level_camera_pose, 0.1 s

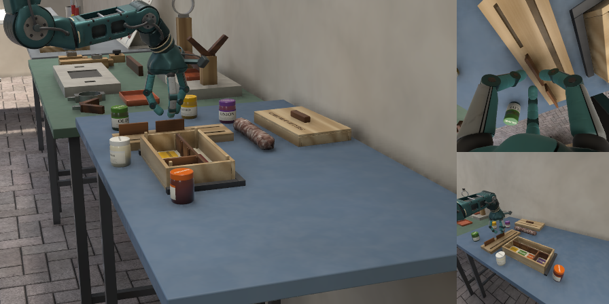R -153 419 1815, 0 100 0, -69 0 -73, 27, tips 0 -22 153, 19 11 152, -19 11 152. Base. Camera 491, -1 28 96, 100 2 0
R462605704500600500431500427027t500500500i500500500m500500500 B500500500

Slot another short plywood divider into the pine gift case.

R462608703500600500432500427027i500499500m500499500
